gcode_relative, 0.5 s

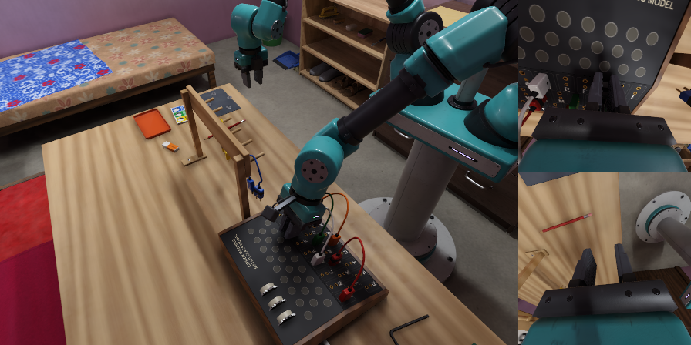R 505 -449 163, 0 0 -100, -99 12 0, 32. L 756 35 83, 33 -5 -94, -12 -99 1, 11. Camera 1038 348 689, -39 -59 -71, -80 60 -5

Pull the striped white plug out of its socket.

T2 G91 G1 X-9.8 Y1.6 Z25.8 A0.0 B0.0 C0.0 S0.0
